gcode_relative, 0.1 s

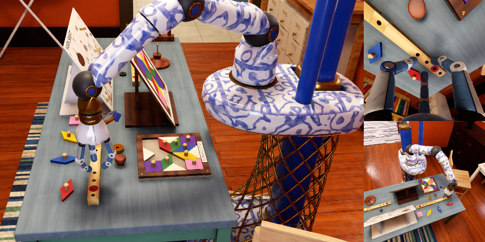R 556 266 74, -2 -2 -100, -24 97 -2, 33, tips 0 -25 147, 21 12 147, -21 12 147. Base. Camera 454 1240 834, -12 -84 -54, -99 11 4

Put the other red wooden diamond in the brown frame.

G91 G1 X19.1 Y7.0 Z-3.0 A0.4 B-0.6 C-3.3 S33.4
